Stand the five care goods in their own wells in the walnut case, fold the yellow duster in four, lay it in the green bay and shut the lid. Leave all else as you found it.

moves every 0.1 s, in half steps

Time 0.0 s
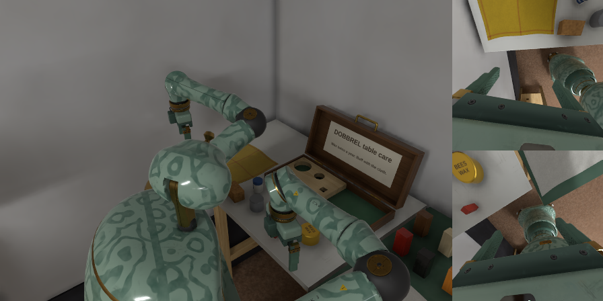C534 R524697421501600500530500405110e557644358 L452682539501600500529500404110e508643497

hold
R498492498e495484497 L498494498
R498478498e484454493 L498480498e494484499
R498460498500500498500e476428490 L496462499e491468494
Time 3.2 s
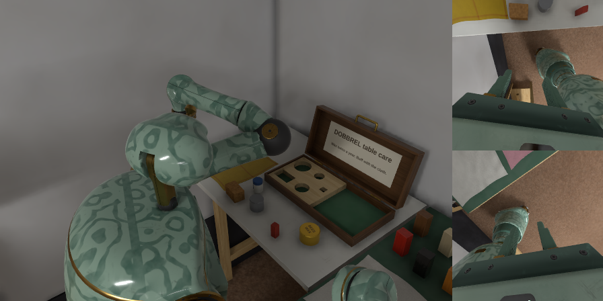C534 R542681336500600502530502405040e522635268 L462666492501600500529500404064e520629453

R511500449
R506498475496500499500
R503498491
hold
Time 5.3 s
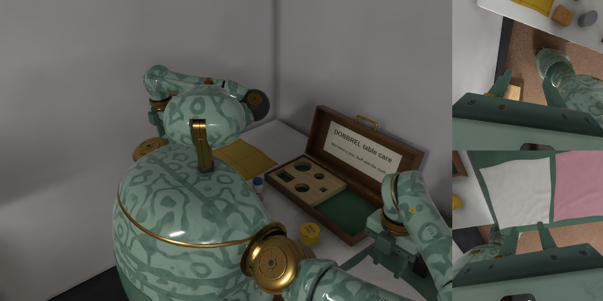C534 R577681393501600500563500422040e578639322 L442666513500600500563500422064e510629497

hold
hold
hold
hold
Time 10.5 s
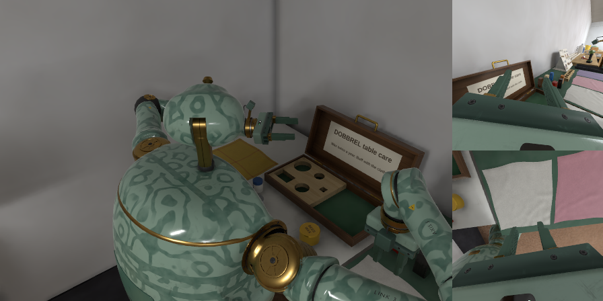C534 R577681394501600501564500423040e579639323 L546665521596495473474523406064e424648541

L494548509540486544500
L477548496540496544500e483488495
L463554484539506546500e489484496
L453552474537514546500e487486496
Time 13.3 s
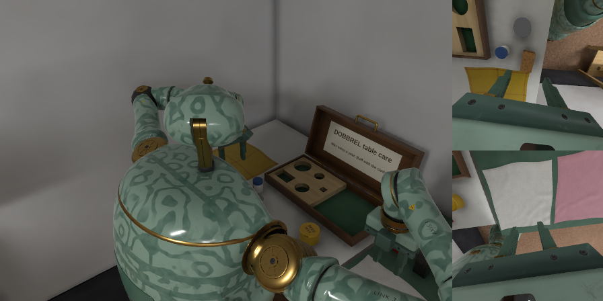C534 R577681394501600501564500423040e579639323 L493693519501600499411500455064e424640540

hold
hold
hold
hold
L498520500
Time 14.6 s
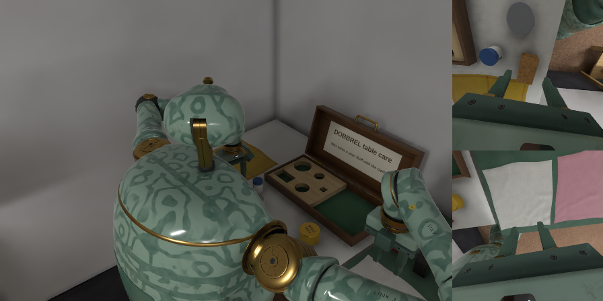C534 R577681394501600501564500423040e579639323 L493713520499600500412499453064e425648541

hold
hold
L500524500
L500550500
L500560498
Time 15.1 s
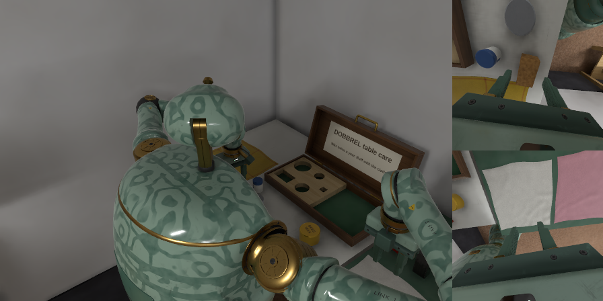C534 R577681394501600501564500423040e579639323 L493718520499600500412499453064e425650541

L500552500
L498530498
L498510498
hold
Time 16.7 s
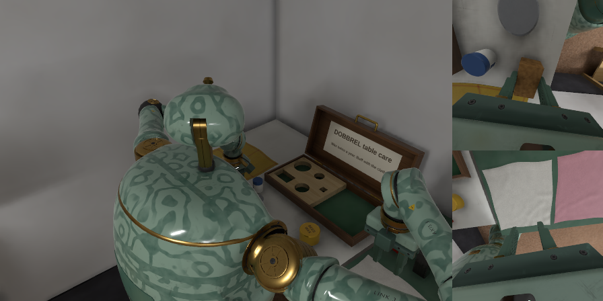C534 R577681394501600501564500423040e579639323 L493725520500600500412500453041e426654542

L502442502
L515422505
L532420511500498502500
L561446522500496502500
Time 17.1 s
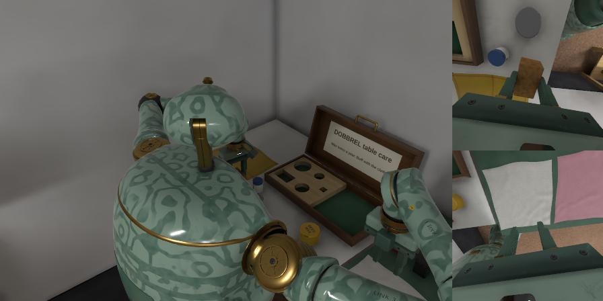C534 R577681394501600501564500423040e579639323 L497710521500600500412500452041e427648542

L586476529500494500500
L599496533500492500500
L602500535502492498500
L600500535502494498500
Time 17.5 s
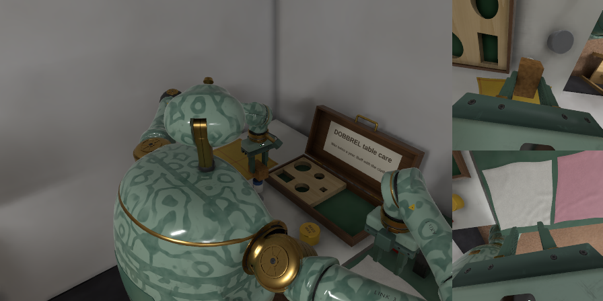C534 R578681394501600501564500423040e579639323 L517708528499600500415499448041e445646543

L600500537502494498500
L600502537502492498500
L595508532502494498500
L565526521502496498500
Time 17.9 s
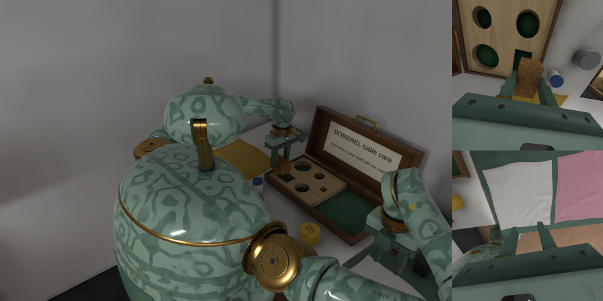C534 R578681394501600501564500423040e579639323 L537709535499600499417499444041e464647540

L530542511
L509534505
L500514502
hold
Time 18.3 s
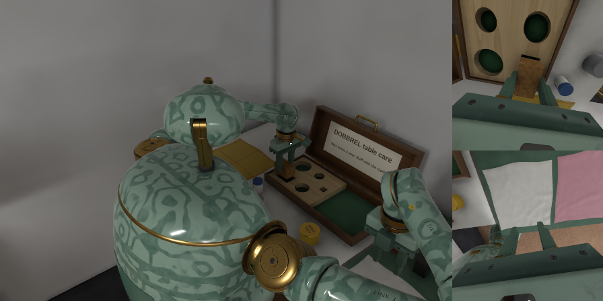C534 R577681394501600501564500423040e579639323 L539715536500600500417500444041e468651539

hold
L498504500
L498508500500498500500
L500512500
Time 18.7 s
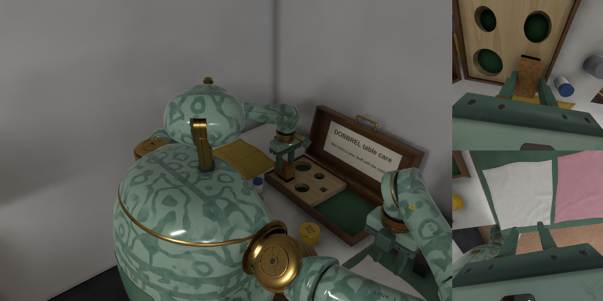C534 R577681394501600501564500423040e579639323 L539716536500600500418500443041e468652539

L500512498
L500512498
L500510500
L500506500
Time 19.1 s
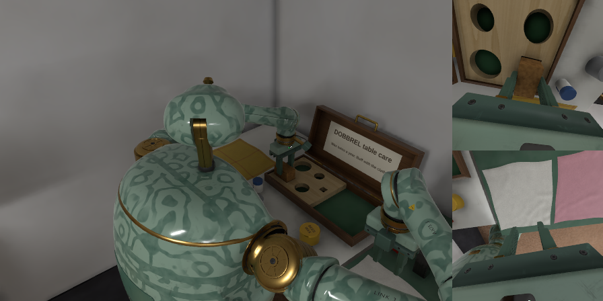C534 R577681394501600501564500423040e579639323 L539718536500600500418500443041e468653539

hold
hold
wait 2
L498506500
L498514500
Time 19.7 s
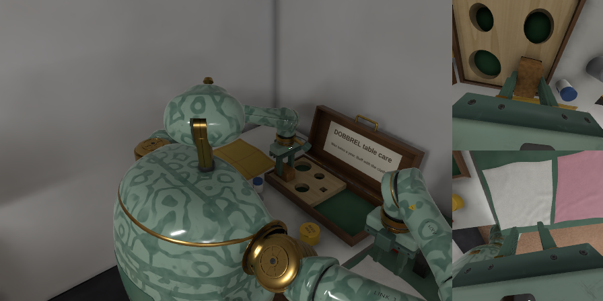C534 R577681394501600501564500423040e579639323 L539719536500600500418500443041e468654539

L498518498
L500516500e504500499
L500508500e504498499
hold
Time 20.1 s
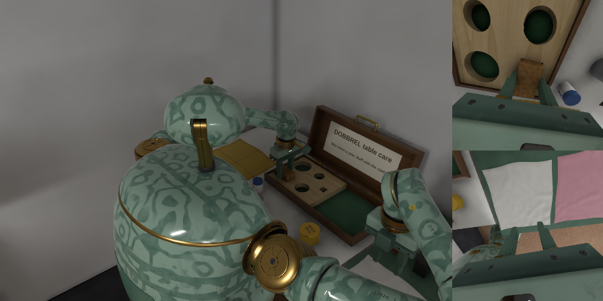C534 R578681394501600501564500423040e579639323 L539722536500600500418500443041e468654538

hold
hold
L498500500500500500510
hold
hold
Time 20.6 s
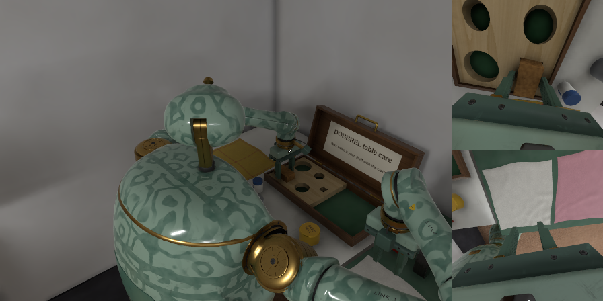C534 R577681394501600501564500423040e579639323 L539722536500600500418500443051e468655538

L500498498
L500484498
L500456498
L487444486500494500504
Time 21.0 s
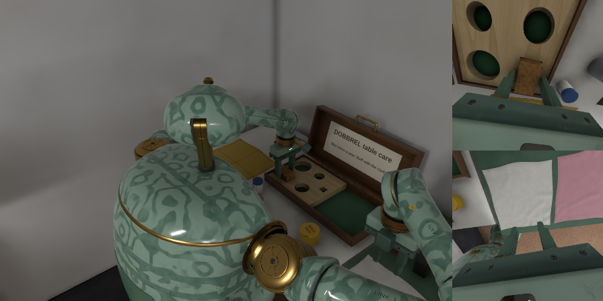C534 R578681394501600501564500423040e579639323 L539719536500600500418500443051e468653539

L467454461500480500500
L449476440500470500505
L440492427500466502500
L436500424500464502505
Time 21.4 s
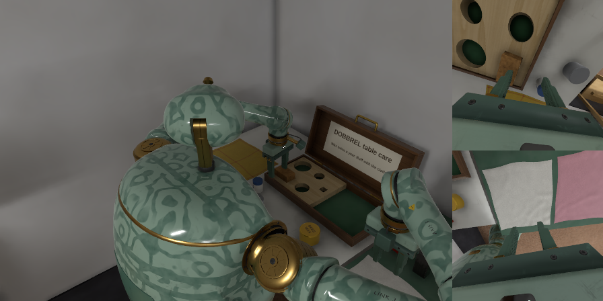C534 R577681394501600501564500423040e579639323 L531712525500600501429501429060e461647541

L436500424500462502500
L436500424498462500505
L436502426498464500500
L443502433498468502500
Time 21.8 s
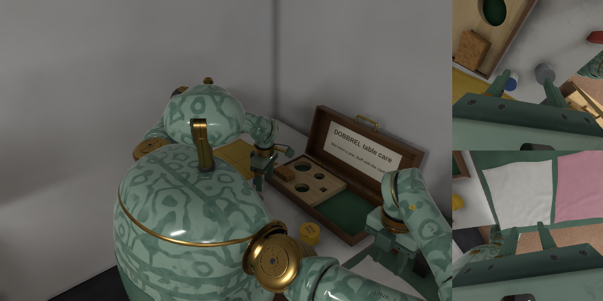C534 R577681394501600501564500423040e579639323 L518713510500600501450501413070e454644542

L456500449498474502500
L472500466498484502500
L487500484
L497500494500498500503
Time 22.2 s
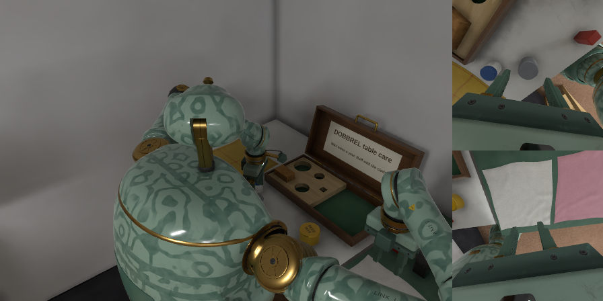C534 R577681394501600501564500423040e579639323 L511713503500600500462500408070e453642542

hold
hold
L498500500
hold
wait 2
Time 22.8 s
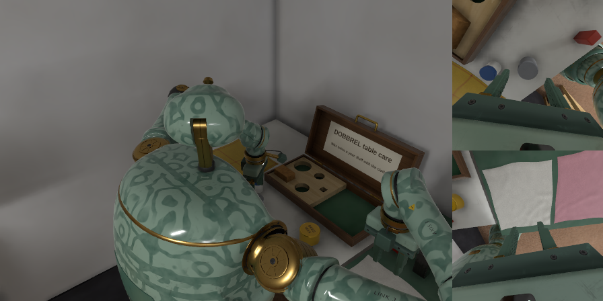C534 R577681394501600501564500423040e579639323 L511713502500600500462500408073e453642542

L500526500
L500554500
L500564500
L500554500
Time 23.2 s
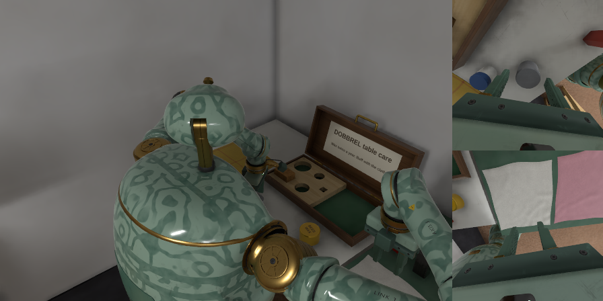C534 R578681394501600501564500423040e579639323 L512723503499600500462500408073e454648542

L498532498
hold
hold
L500498500500500500468
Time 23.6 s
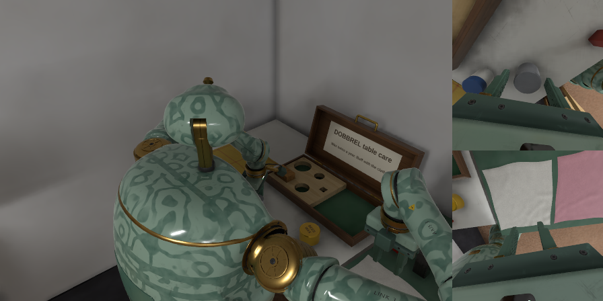C534 R577681394501600501564500423040e579639323 L511726502500600500462500408071e455650542

hold
hold
hold
hold
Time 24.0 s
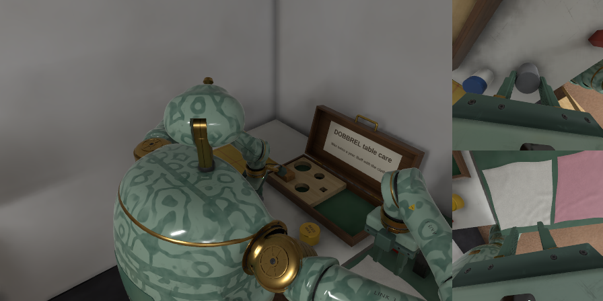C534 R577681394501600501564500423040e579639323 L511726502499600500462500408045e455650542

hold
hold
L500472500500500500495
L504444501500498500500
L522432508500490500500
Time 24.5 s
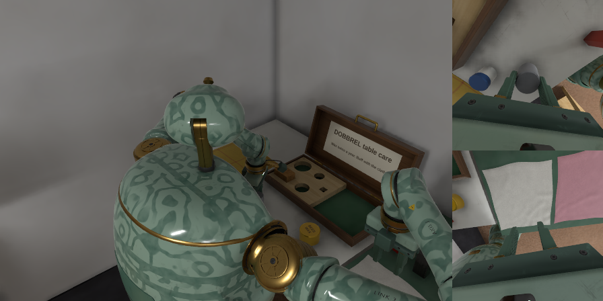C534 R577681394501600501564500423040e579639323 L512720503500600500462500407043e454647542

L544440517500480500500
L563464523500470500500
L572486526500464500500
L574498527500464500500
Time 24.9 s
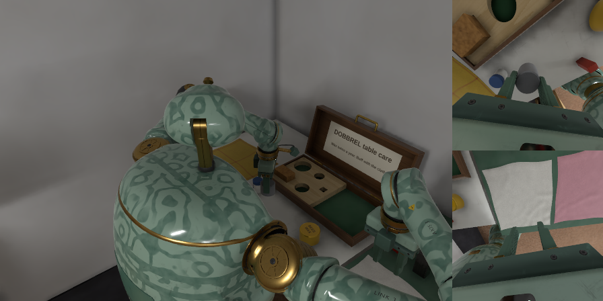C534 R577681394501600501564500423040e579639323 L523712507499600500481499402043e461641540

L574500527502464500500
L574502527502464498500
L574500527502464498500
L574500527502464498500
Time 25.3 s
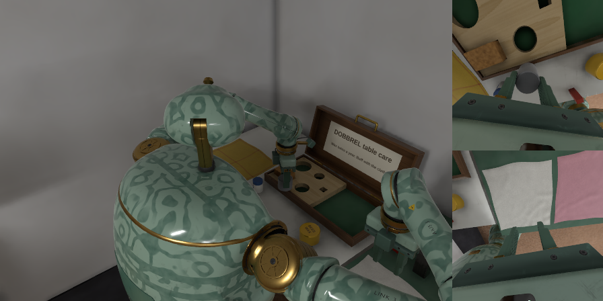C534 R577681394501600501564500423040e579639323 L539712512499600499507499400043e473641536

L572502526502464498500
L561512522502470498500
L546520518502478500500
L524516510502488500500
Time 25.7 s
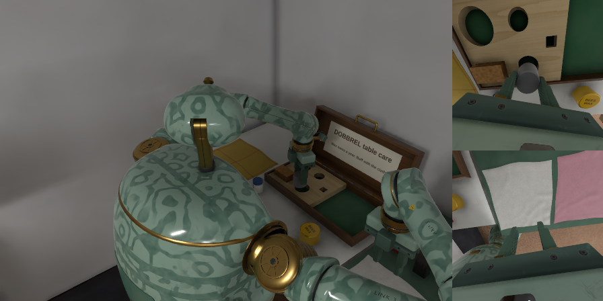C534 R578681394501600501564500423040e579639323 L551714517499600500528500404043e483643531

hold
L500500500500498498500
L498500500
hold
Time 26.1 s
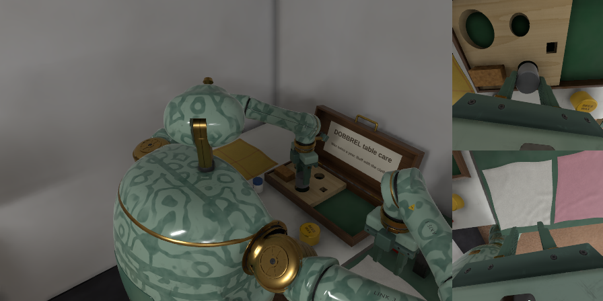C534 R577681394501600501564500423040e579639323 L553715518500600500530500405043e483644531

L498506498
L498510498
L498514500
L498514500
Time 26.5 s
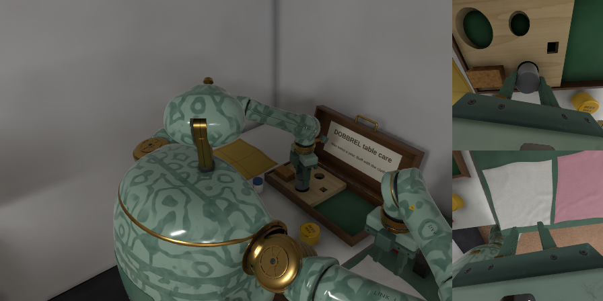C534 R577681394501600501564500423040e579639323 L552717518500600500530500405043e483645531

L498518498
L500520498
L500522500
L500520500
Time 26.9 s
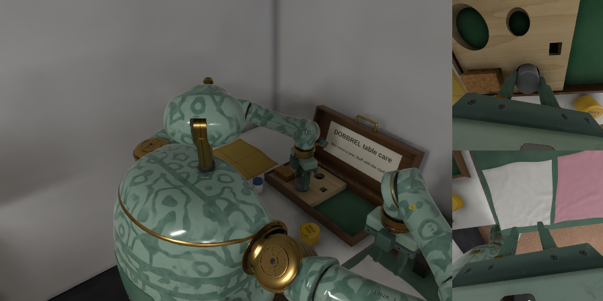C534 R577681394501600501564500423040e579639323 L552721517500600500530500405043e484647531

L498512500
hold
hold
L498502500500500500516
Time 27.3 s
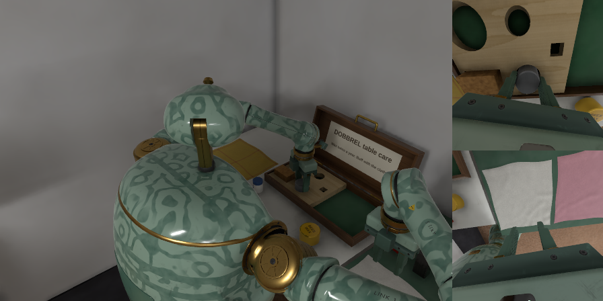C534 R577681394501600501564500423040e579639323 L552722518500600500530500405043e484648531

hold
hold
L500498498
L500484498e504482497
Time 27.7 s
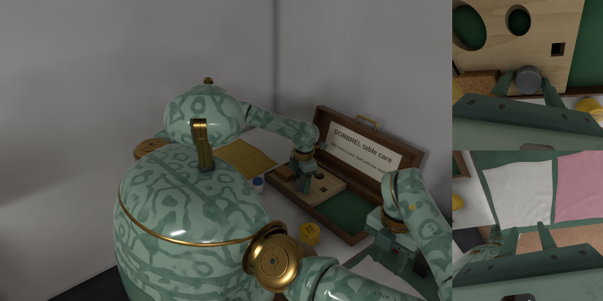C534 R577681394501600501564500423040e579639323 L552723518500600500530500405059e484649531

L500458500e502466498
L491442485500496500497e494458501
L474450458500488500500e487458504
L459468432500480500495e485462505
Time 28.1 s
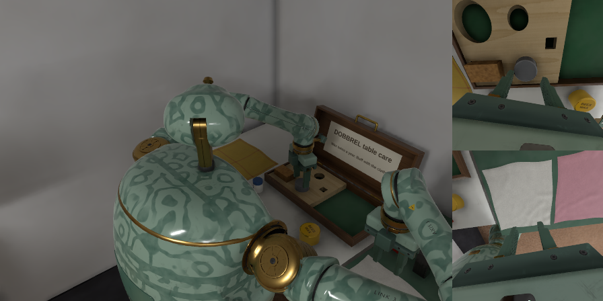C534 R577681394501600501564500423040e579639323 L550714514500600500534500406056e482641531

L451486417500474502500
L446496412500472502497
L445500408500470500500
L445500408500470500497
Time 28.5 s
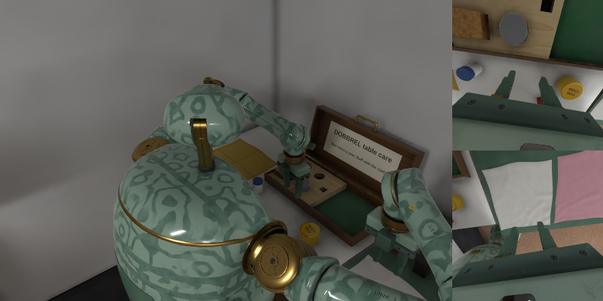C534 R578681394501600501564500423040e579639323 L540712496500600500551500414050e481634531

L445502408498472502500
L447502410498472502497
L447500410500472500500
L453500421500476500500
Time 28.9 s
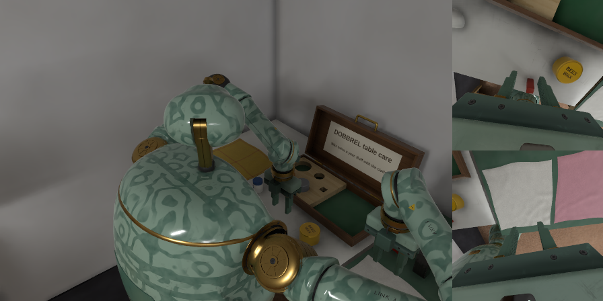C534 R578681394501600501564500423040e579639323 L529713478500600500567500426044e485628526

L463500440498482500500
L478500465498488500500
L489500486
L497500496500500500497
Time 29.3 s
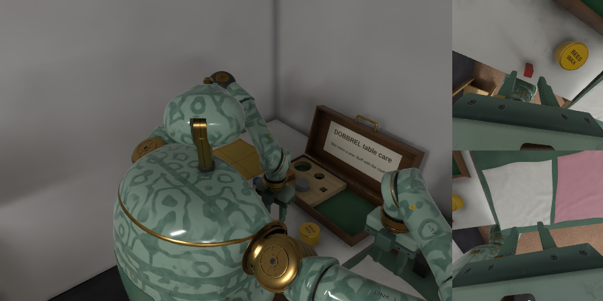C534 R577681394501600501564500423040e579639323 L524713469500600500574500433044e488625523

L500500498500500500497
hold
hold
hold
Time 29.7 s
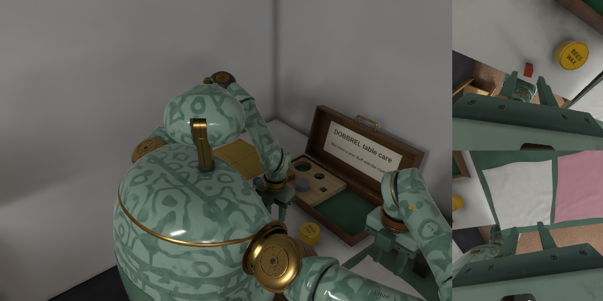C534 R577681394501600501564500423040e579639323 L524713469500600500574500433041e488625523

L500524498
L501548496
L499556496
L500548498
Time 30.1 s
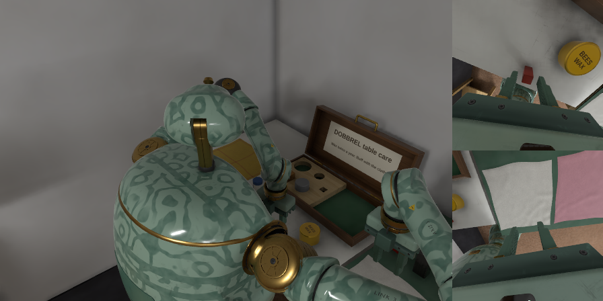C534 R578681394501600501564500423040e579639323 L524722469500600500574500433041e491630522

L498530500
hold
hold
L500498500500500500460
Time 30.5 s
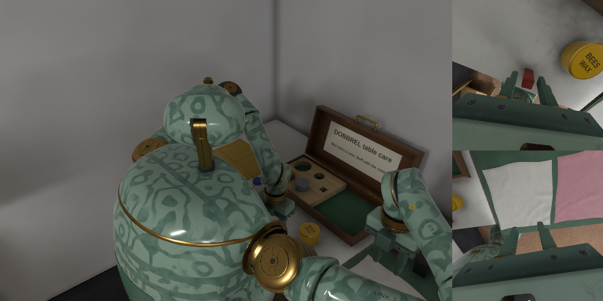C534 R577681394501600501564500423040e579639323 L524725469500600500574500433041e492633522

hold
hold
hold
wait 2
L500468500
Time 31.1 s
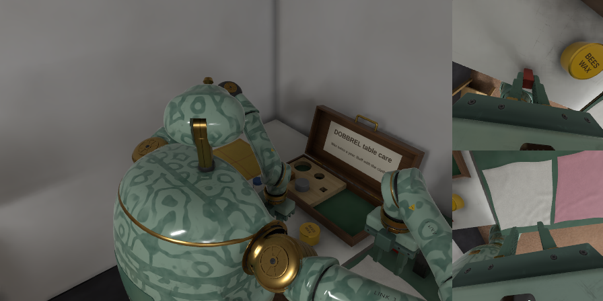C534 R577681394501600501564500423040e579639323 L524724469500600500574500433019e492633522

L505438503
L527430526500502500500e472462511
L550446550500508502500e475490517
L571470569500510500500e483512517
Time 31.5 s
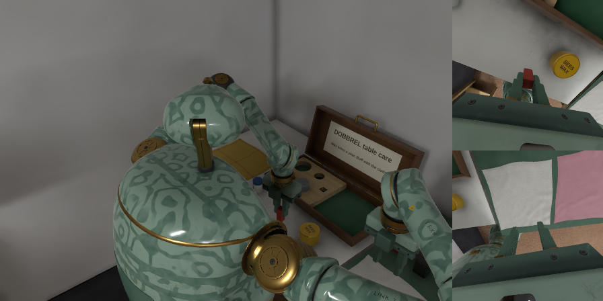C534 R577681394501600501564500423040e579639323 L531711475500600500572500430019e487627524

L581490577500512500500e496522511
L583500579500512500500
L583502579500512500500
L583500581502514498500
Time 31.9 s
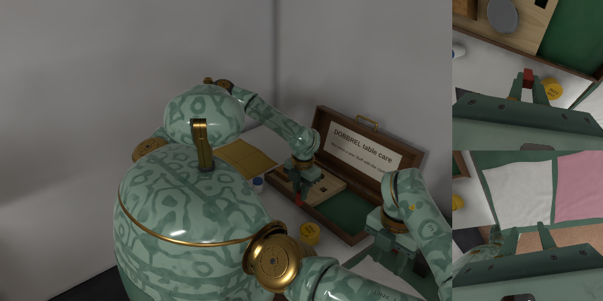C534 R577681394501600501564500423040e579639323 L548711492499600499566500425019e488632526

L583500581502514498500
L583500581502512498500
L583504579502512498500
L571512567502510498500
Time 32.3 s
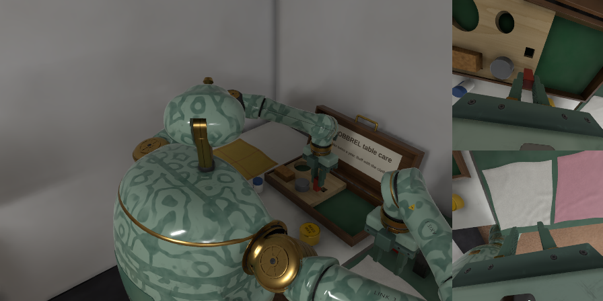C534 R578681394501600501564500423040e579639323 L565711508499600499558499419019e495640522

L551520550502508498500
L529516527
hold
hold
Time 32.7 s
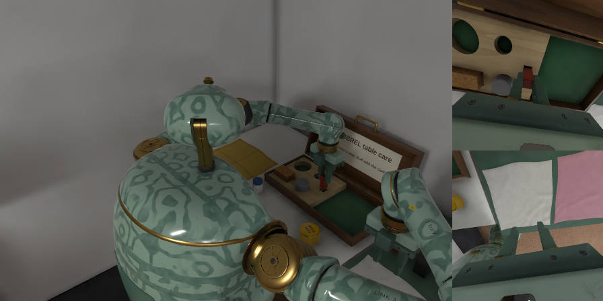C534 R578681394501600501564500423040e579639323 L570714513500600499556499417019e499646518

hold
L498504502
L499510504
L498514502
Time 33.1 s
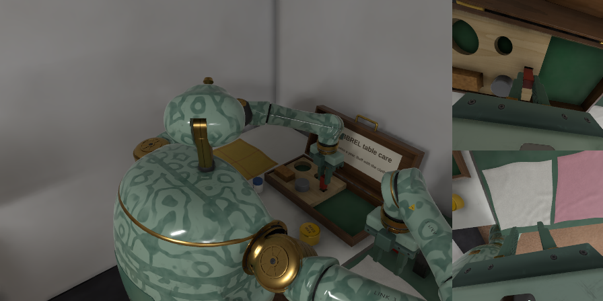C534 R578681394501600501564500423040e579639323 L570715514500600499556499417019e499646518

L500514500
L500512500
L500510500
hold
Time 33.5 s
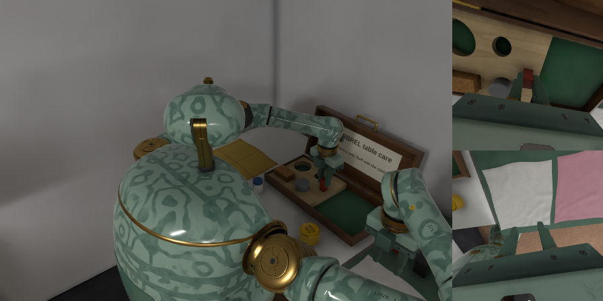C534 R577681394501600501564500423040e579639323 L570718514500600499556500417019e500648518

L498504500
hold
hold
L498506500
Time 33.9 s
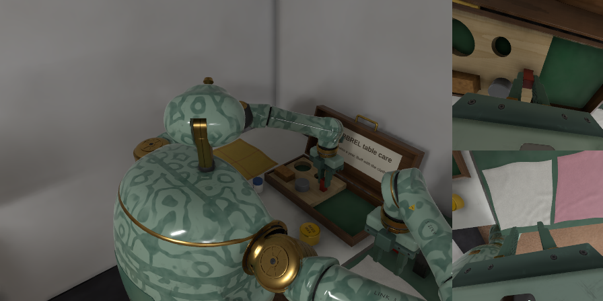C534 R578681394501600501564500423040e579639323 L570718514500600499556499417019e500648518

L498514500
L498518500
L498516500
hold
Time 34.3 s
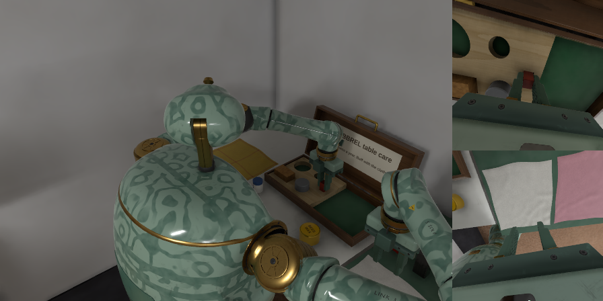C534 R578681394501600501564500423040e579639323 L570721514500600499556499417019e500650517

hold
hold
L498502500500500502510
hold
hold
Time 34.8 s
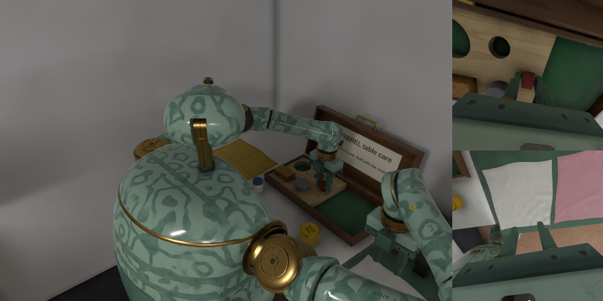C534 R578681394501600501564500423040e579639323 L570722514500600499556500417029e500650517

hold
L500492498
L500466498
L496442491500502500513
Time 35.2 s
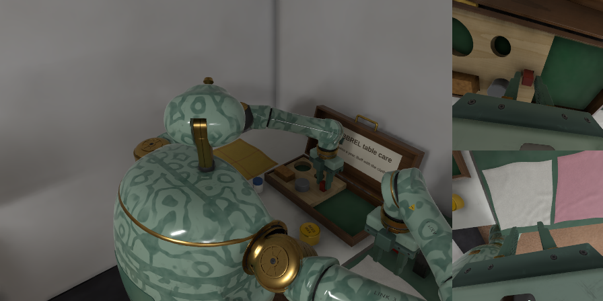C534 R578681394501600501564500423040e579639323 L570717514500600500556500417029e500649517

L482448456500508500500e486454511
L465474419500514500518e482460513
L457492398500518500500e487468508
L455498394500518500512
